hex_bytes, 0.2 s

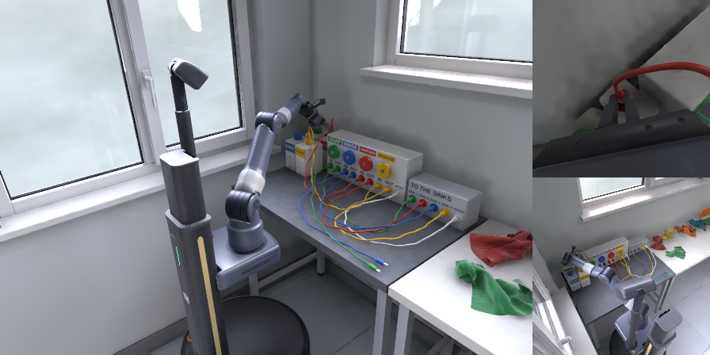R 289 606 1847, 74 67 9, 11 1 -99, 14. Base. Camera 812, -3 42 91, 100 6 0

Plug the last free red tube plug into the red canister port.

7C380883B7FE7DB7FBFFF800800800
